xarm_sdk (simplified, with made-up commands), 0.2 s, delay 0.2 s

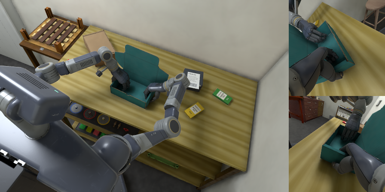R 538 -166 20, -33 13 -94, 0 99 14, 5, tips 19 36 122, 21 55 123, 4 57 123, -12 58 120, -28 59 109. L 537 36 22, 0 14 -99, 2 99 14, 49, tips 15 -16 124, 21 -82 125, 4 -78 125, -12 -76 121, -28 -78 109. Base. Camera -66 -345 1053, 50 18 -85, 43 -90 7
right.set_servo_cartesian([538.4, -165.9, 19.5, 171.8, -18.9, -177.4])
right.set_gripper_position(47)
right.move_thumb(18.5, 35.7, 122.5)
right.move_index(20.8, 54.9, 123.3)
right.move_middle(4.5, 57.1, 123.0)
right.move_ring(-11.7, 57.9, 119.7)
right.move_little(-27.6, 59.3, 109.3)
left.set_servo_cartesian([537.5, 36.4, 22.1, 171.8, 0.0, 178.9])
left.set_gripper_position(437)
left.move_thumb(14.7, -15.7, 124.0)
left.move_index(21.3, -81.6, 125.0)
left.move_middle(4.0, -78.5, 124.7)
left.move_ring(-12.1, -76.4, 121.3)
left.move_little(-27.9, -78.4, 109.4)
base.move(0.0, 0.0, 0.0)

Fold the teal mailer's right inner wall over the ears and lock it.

right.set_servo_cartesian([535.2, -161.8, 0.2, 171.3, -23.0, -178.0])
right.set_gripper_position(0)
right.move_thumb(17.6, 56.0, 115.5)
right.move_index(20.5, 47.6, 120.7)
right.move_middle(4.4, 57.1, 123.1)
right.move_ring(-11.9, 59.0, 120.8)
right.move_little(-28.0, 59.9, 109.3)
left.set_servo_cartesian([537.7, 36.4, 17.5, 171.2, -0.2, 178.7])
left.set_gripper_position(386)
left.move_thumb(15.5, -19.4, 124.0)
left.move_index(20.7, -79.3, 125.0)
left.move_middle(4.0, -78.2, 125.0)
left.move_ring(-12.1, -75.8, 121.2)
left.move_little(-27.8, -77.9, 109.4)
base.move(0.2, 0.1, 0.0)
